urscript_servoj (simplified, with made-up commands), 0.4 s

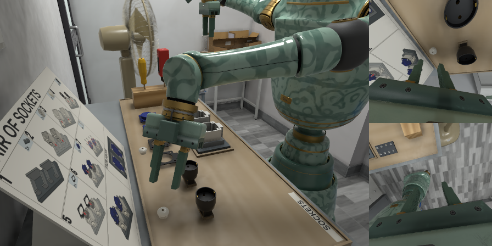R joints 142 71 -109 128 -109 124 -167, 347 -309 1121, 0 0 -100, 0 -100 0, 54. L joints 94 26 -98 50 91 -84 -73, 705 331 930, 33 32 -89, -77 63 -6, 36. Torso joints 309. Base. Camera 779 697 1236, -27 -85 -44, -95 31 -2
right: servoj([2.4779, 1.2467, -1.8941, 2.2338, -1.8960, 2.1706, -2.9152])
right: rq_move(130)
left: servoj([1.6446, 0.4552, -1.7104, 0.8730, 1.5866, -1.4714, -1.2813])
left: rq_move(172)
set_torso([0.309])
set_base([0.000, 0.000, 0.0000])

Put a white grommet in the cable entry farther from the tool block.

left: servoj([1.5818, 0.4229, -1.7153, 0.7734, 1.5011, -1.3574, -1.4488])
set_base([0.000, 0.000, 0.0001])
